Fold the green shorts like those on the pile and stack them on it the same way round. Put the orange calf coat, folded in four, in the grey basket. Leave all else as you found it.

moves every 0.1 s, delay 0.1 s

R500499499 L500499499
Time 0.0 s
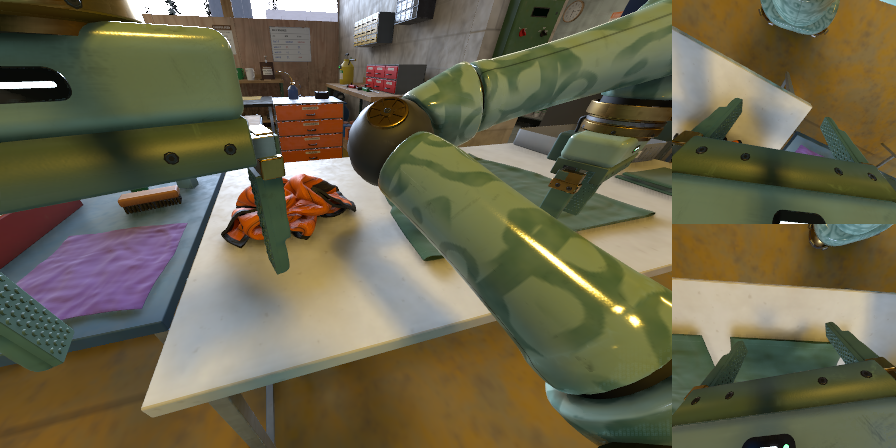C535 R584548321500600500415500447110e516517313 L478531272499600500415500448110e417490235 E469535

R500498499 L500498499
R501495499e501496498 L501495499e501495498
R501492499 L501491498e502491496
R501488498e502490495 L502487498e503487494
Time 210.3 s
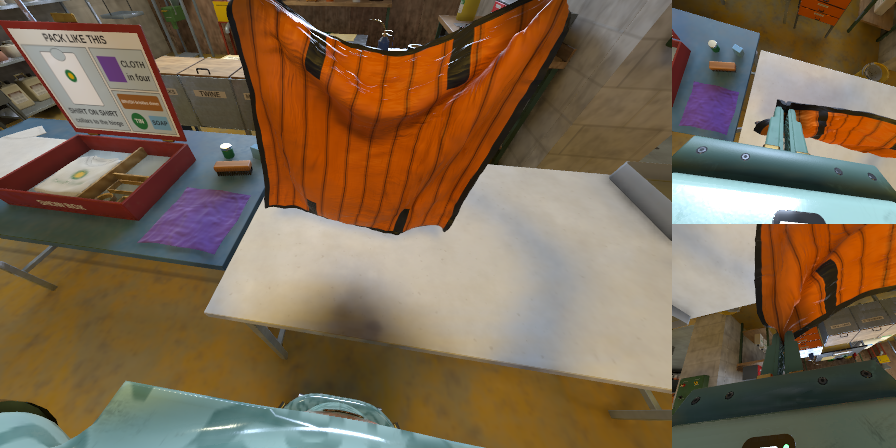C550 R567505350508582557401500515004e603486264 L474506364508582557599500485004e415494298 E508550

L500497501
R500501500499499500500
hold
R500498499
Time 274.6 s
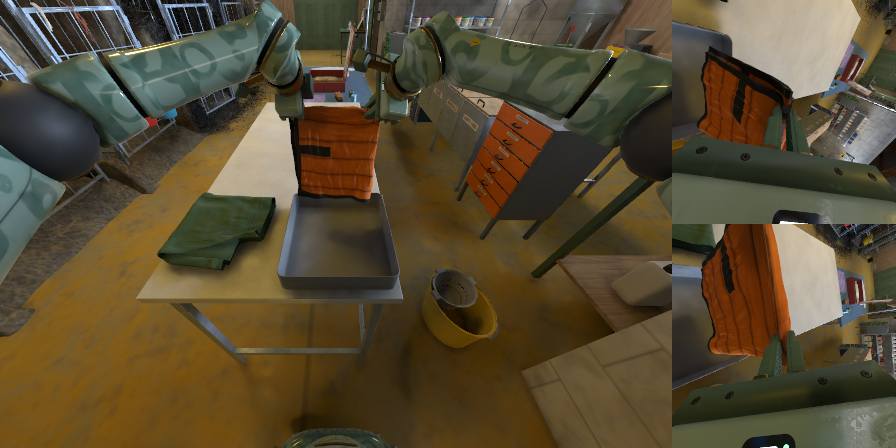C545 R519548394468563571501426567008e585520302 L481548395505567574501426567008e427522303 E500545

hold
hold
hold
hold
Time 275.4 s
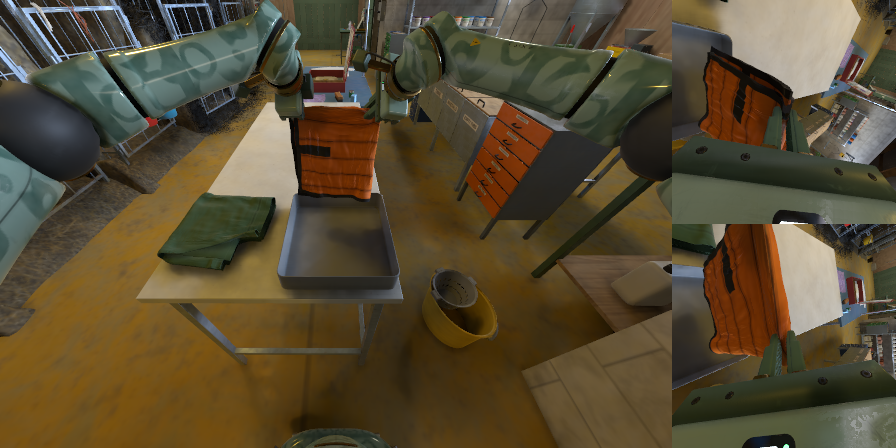C545 R519548394468563571501426567008e585520302 L481548395505567574501426567008e427522303 E500545

hold
hold
hold
hold
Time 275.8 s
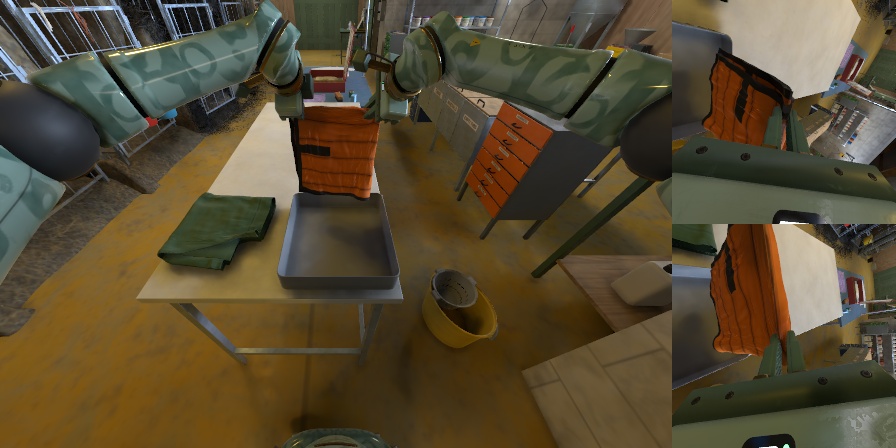C545 R519548394468563571501426567008e585520302 L481548395505567574501426567008e427522303 E500545

hold
hold
hold
hold
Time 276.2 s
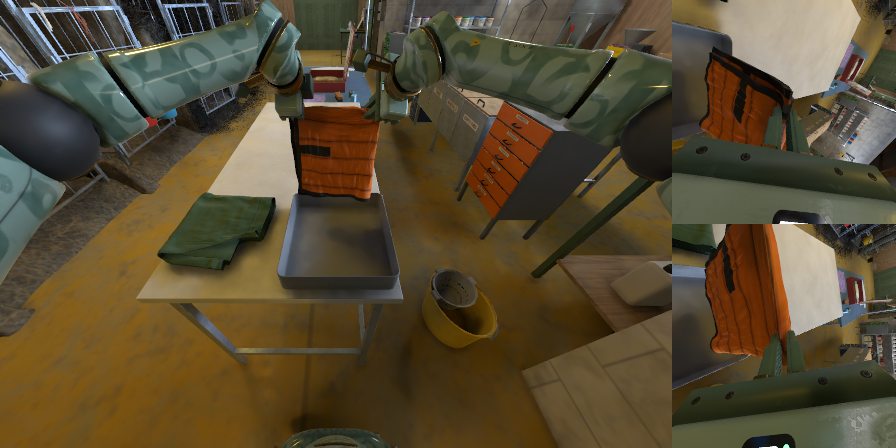C545 R519548394468563571501426567008e585520302 L481548395505567574501426567008e427522303 E500545

hold
hold
hold
hold
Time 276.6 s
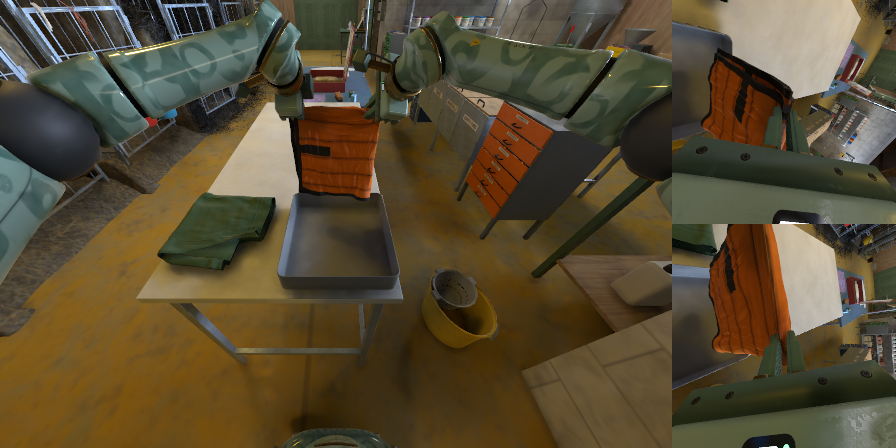C545 R519548394468563571501426567008e585520302 L481548395505567574501426567008e427522303 E500545

hold
hold
hold
hold
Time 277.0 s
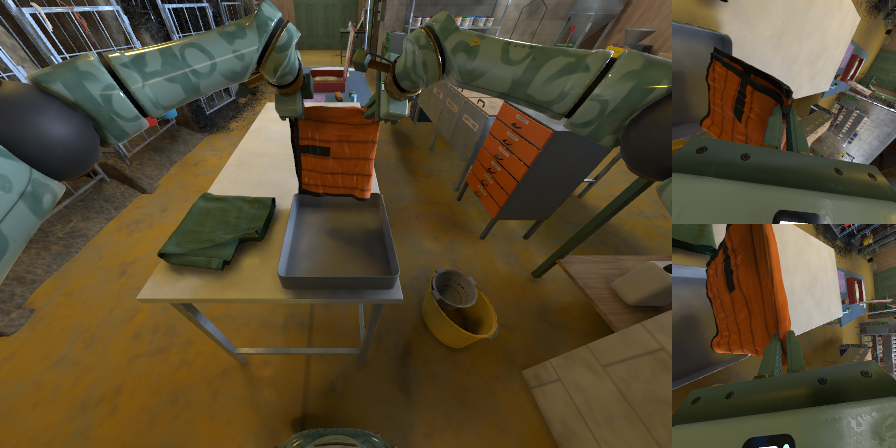C545 R519548394468563571501426567008e585520302 L481548395505567574501426567008e427522303 E500545

hold
hold
hold
hold
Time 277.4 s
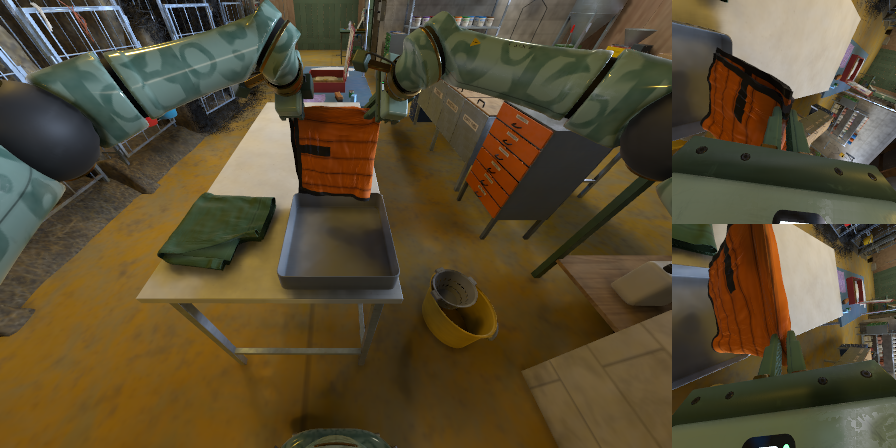C545 R519548394468563571501426567008e585520302 L481548395505567574501426567008e427522303 E500545

hold
R501502501 L500502501
R502505504501500500500 L501505504501499500500
R503510507 L503510507
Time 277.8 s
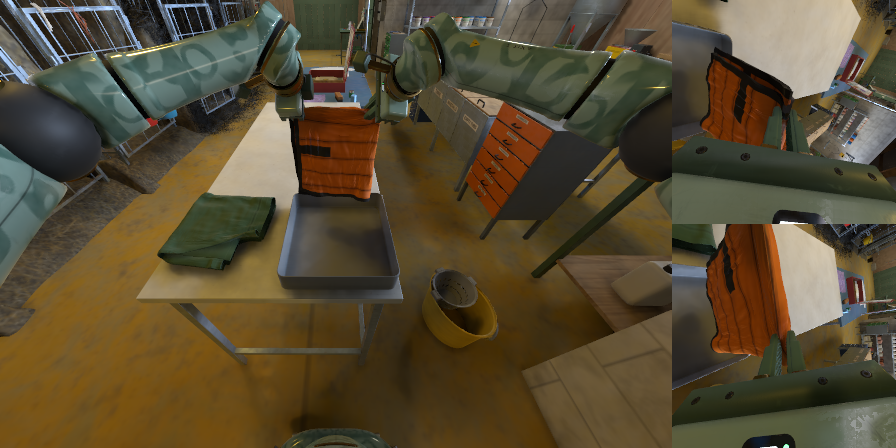C545 R519548395468563571501426567008e585521302 L481549395505567574501426567008e427522304 E500545

R505512510502499500500 L504512509502499500500
R505513511502499499500 L504514510
R505514510502499499500 L503514510503500500500
R504514509502499500500 L503514509
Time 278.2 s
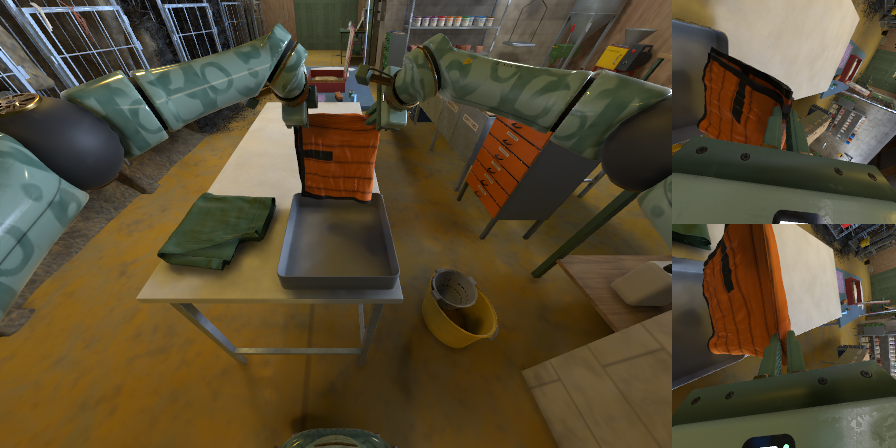C545 R521554399468562572500424565008e584524303 L482554399505566575500425566008e430526305 E500545

R504515508502500500500 L503514508503499499500
R503515507503500500500 L503515507503498499500
R502516505503499499500 L501517505503499500500
R502517503 L500517502
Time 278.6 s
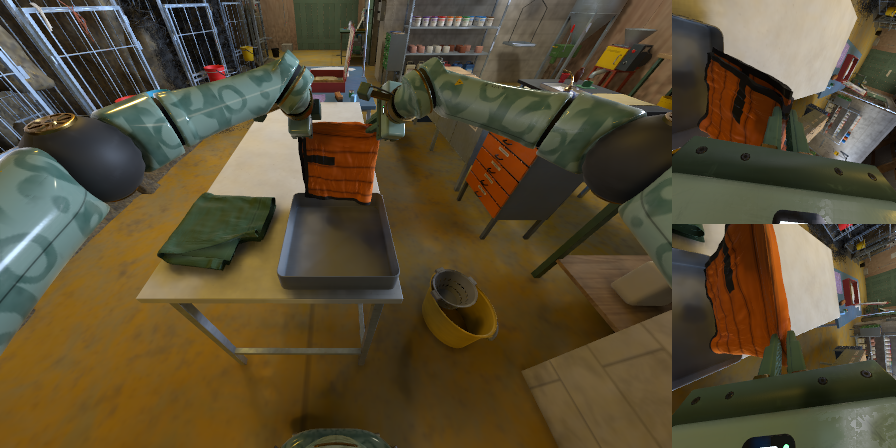C545 R522561403467559574500422563008e584529304 L484560403505563578500422563008e433531306 E500545

R501518501 L500517500
R500518499499500500500 L500518499500499500500
R500518498 L500519499499499500500
R500518499499500500500 L499518500
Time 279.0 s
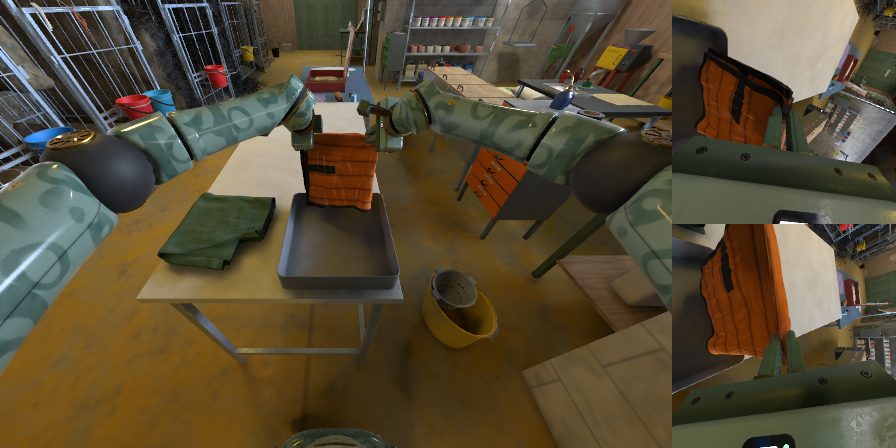C545 R523569404467559573500422563008e584534304 L484569403504563578500422563008e434536306 E500545

R500519499499500500500 L499518499499500500500
R500517496498500500500 L499517497498500500500
R501516493497500499500 L499517493497500500500
R501513488496500499500 L500513488497499500500
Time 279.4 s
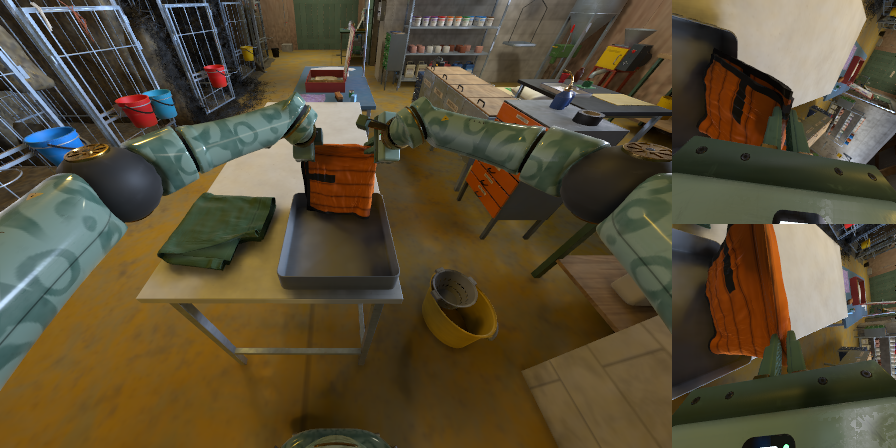C545 R523576403467561572500424565008e583537304 L484576403505565576500424565008e434539306 E500545

R500510484496500500500 L500509484497499499500
R500507481497500500500 L499507482497500499500
R501506480498500500500 L499506481497500500500
R501506480498500500500 L500506481497500500500
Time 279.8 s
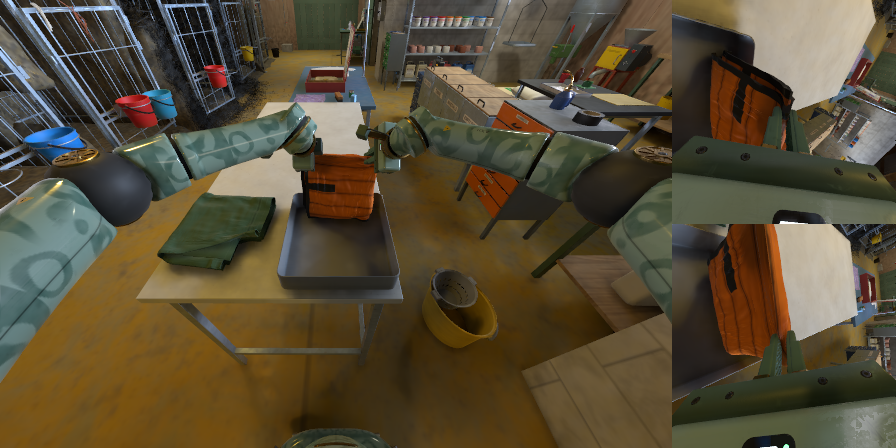C545 R523581396467565569500427568008e588538303 L484581395505568573500427568008e428540305 E500545

R501506481497500500500 L500506481497499500500
R500506481497500500500 L500506481497499500500
R499507481497500500500 L500506482497500500500
R500508481496500499500 L500508482496500500500
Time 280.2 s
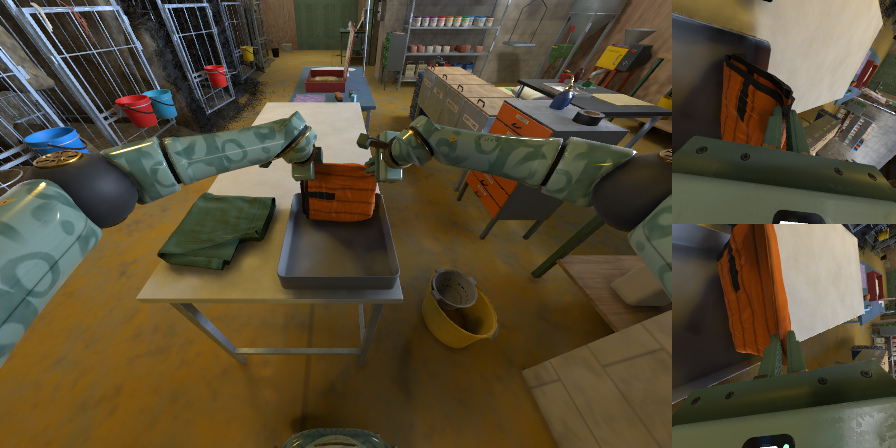C545 R523584388467567567500429571008e593538301 L484584388505571571500429571008e424540305 E500545

R500509482495500499500 L500509482495500500500
R500510483495500499500 L500510482494500500500
R501511482494500499500 L500511482494500500500e495498499
R501511482494500499500 L500511482494500500500e495498499
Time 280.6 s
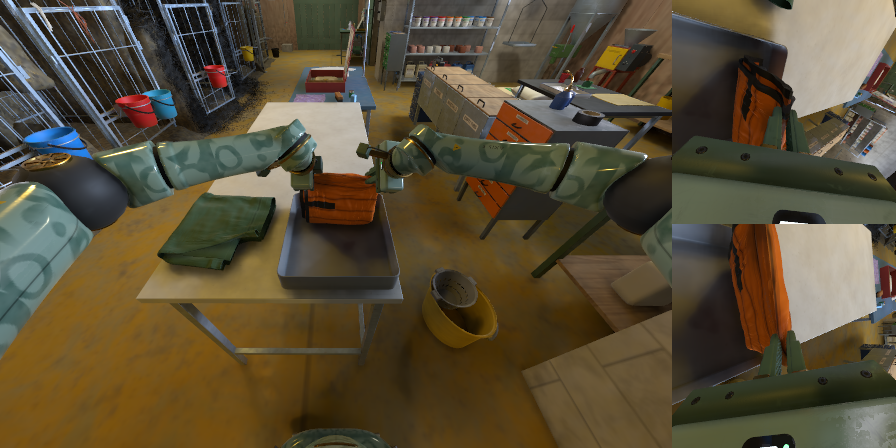C545 R523588381468572562499435576008e595538300 L484588381505575565500435576008e422540304 E500545

R500511483494501499500 L500511483494499500500e497500499
R500512483494501499500 L500511483494499500500e496502498
R500512483494501499500 L500512483494500500500e497502499
R500512483494500499500 L500512483494500500500
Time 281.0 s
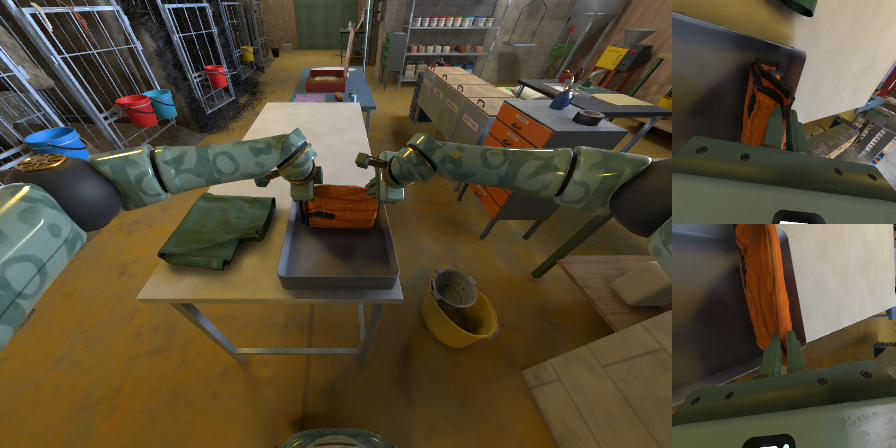C545 R523593375469576557499440580008e596538300 L484593375504580560499440580008e420541304 E500545

R500512484494500499500 L499512484494500500500
R500510486495500500500 L500510487495500500500
R500507490497501500500 L500507491496500500500
R500503494498500500500 L500503495
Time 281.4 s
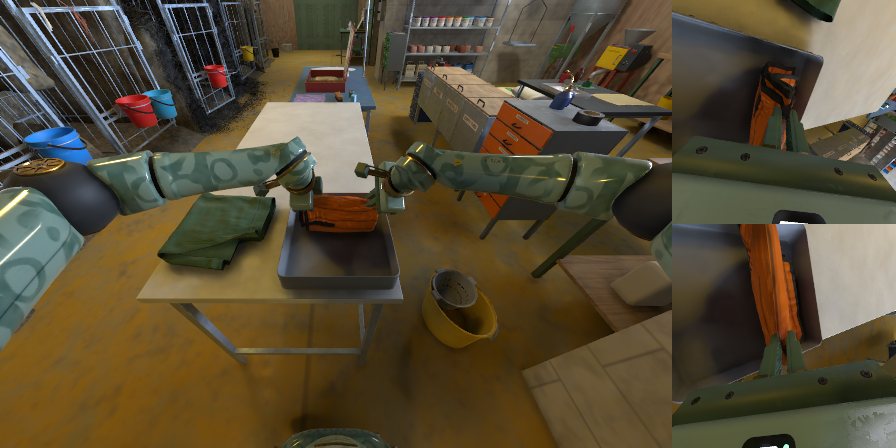C545 R523597369470580551500446584008e597539299 L484598369504584554499446584008e419542303 E500545

hold
hold
L500499499
hold
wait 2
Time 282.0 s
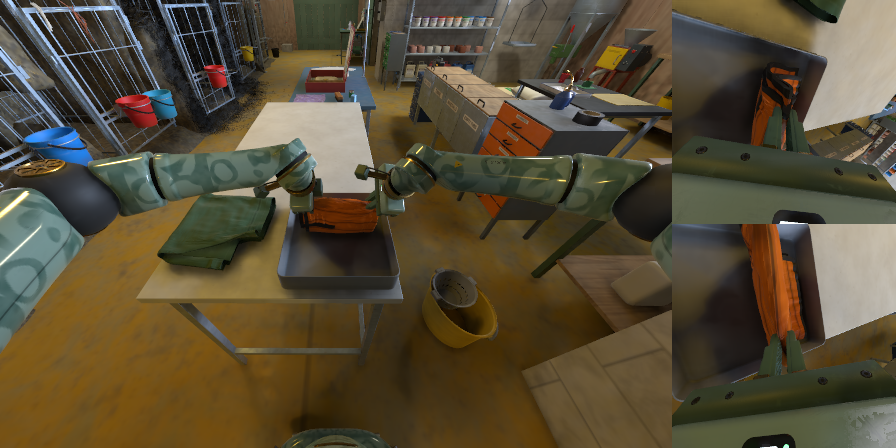C545 R523598368470581551499447585008e597539299 L484598368504584553499447585008e419542303 E500545

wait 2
R500502497 L500502497499500500500
R500504494499501499500 L500504494
R501507491498501499500 L500507491498500500500
R500509489497500499500 L499509490497500500500
R500511489497500499500 L500510489497500500500
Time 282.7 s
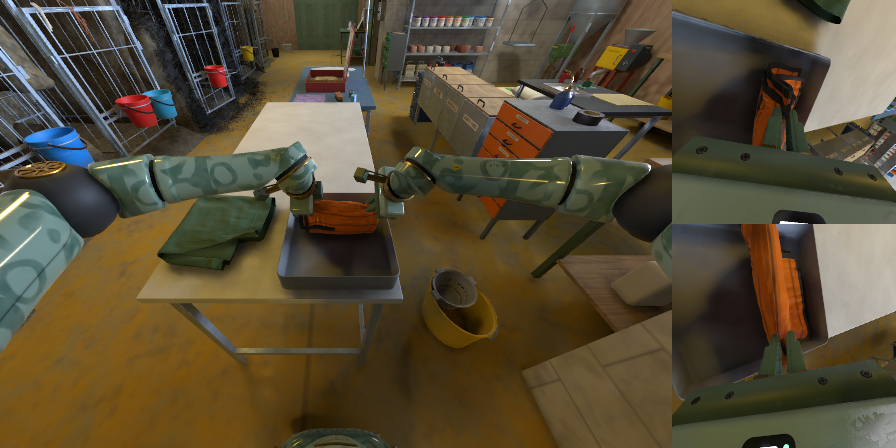C545 R523600366471582549499448586008e598540299 L484600366504585552499448586008e418544303 E500545

R500510489 L500511488497500500500
R500510489498501500500 L500511488
R500511488497501500500 L500510489497500499500
R501511489497500499500 L500510489497500499500
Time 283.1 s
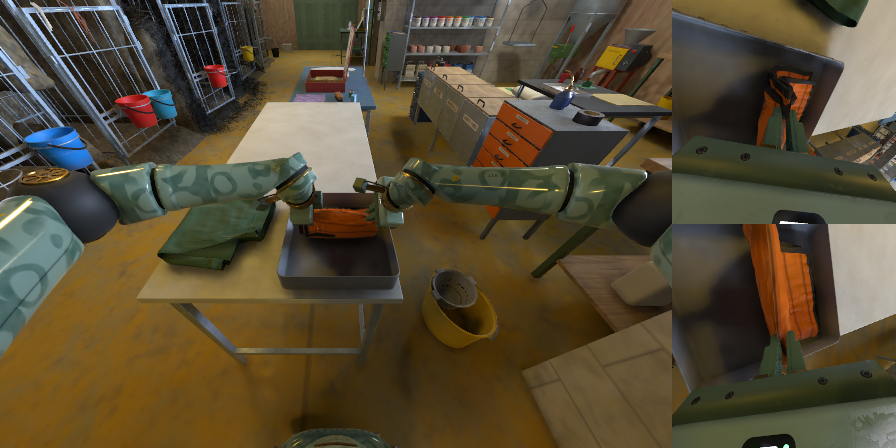C545 R523605362472584547500451587008e598542298 L484605361505587549499451587008e417546302 E500545

R501511489497500499500 L499511489497500500500
R500511489497500499500 L500512489497500500500
R500512489497501499500 L500511490497500500500
R500512490497501499500 L500511490497500500500
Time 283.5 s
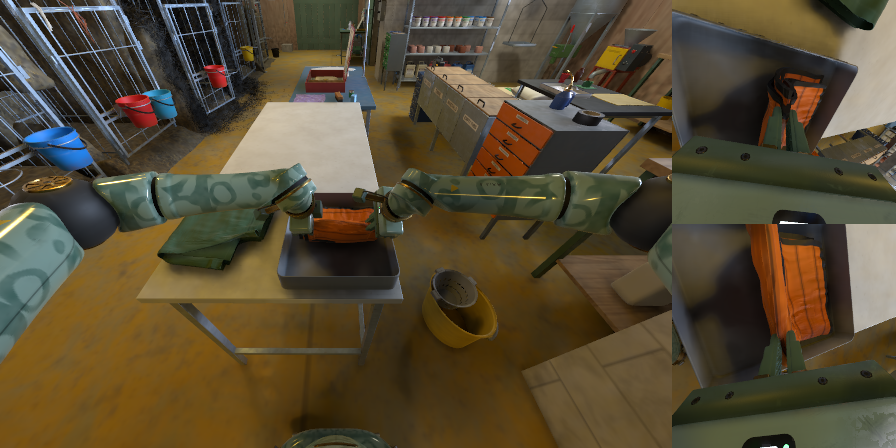C545 R523609358473586544499454589008e599543298 L484609357505589546499454589008e416548302 E500545

R500512490497500499500 L499512490497500500500
R500512490497500499500 L500512490497500500500
R500512491497500499500 L500512490497500500500
R500512491e499502500 L500512491497500500500
